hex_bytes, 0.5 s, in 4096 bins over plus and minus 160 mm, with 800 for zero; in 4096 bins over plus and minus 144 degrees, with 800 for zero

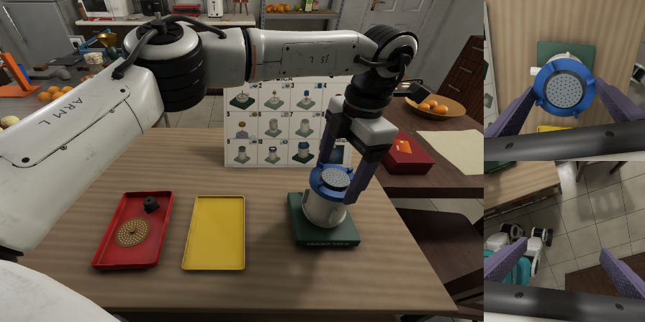R 391 106 -24, 0 100 0, 89 0 -45, 128. L 205 350 345, 0 100 0, 22 0 -98, 104. Base. Head 27 41. Camera 509, 0 65 76, 100 0 0

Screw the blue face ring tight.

8008008008008008000008037FC81E7FF801B6543B800800800800800
